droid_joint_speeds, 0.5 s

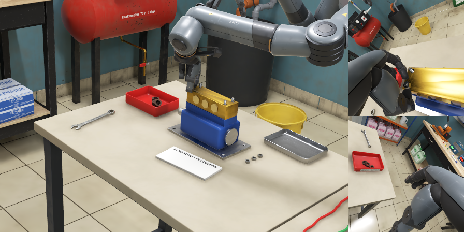R joints 9 10 -18 135 -2 -106 22, 480 -174 263, 0 0 -100, 100 0 0, 96, tips 17 -13 122, 29 106 123, 6 107 125, -18 107 121. L joints 46 48 -42 80 98 -77 -68, 592 184 141, -1 0 -100, 9 100 0, 10, tips 18 -28 108, 26 -64 109, 6 -44 72, -13 -40 64. Torso joints 740. Base. Camera 634 1745 787, 0 -90 -43, -100 -3 5

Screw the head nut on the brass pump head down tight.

[0.00, 0.00, 0.01, 0.00, 0.01, 0.00, 0.00, 0.00, 0.000, 0.000, 0.000, 0.000, 0.000, 0.000, 0.000, 0.000, 0.000, 0.000, 0.000, 0.000, -0.43, 0.33, -0.02, 0.79, -0.95, 0.84, 1.99, 0.90, 0.000, 0.000, 0.000, 0.000, 0.000, 0.000, 0.000, 0.000, 0.000, 0.000, 0.000, 0.003, 0.000, 0.000, 0.000, 0.000]
